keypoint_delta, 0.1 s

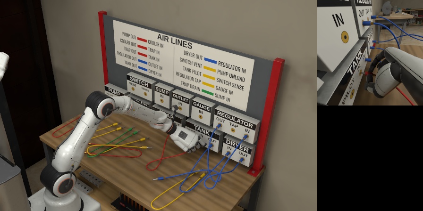R 218 1190 1503, 42 79 45, 73 0 -68, 0, tips 25 53 154, 28 82 157, 9 64 89, -14 61 80, -31 59 73. Base. Camera 1251, 0 53 85, 100 0 0

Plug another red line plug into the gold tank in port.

R504498506500500499500500499t505518490i502482490m500500500r500500500l500500500 B500500500
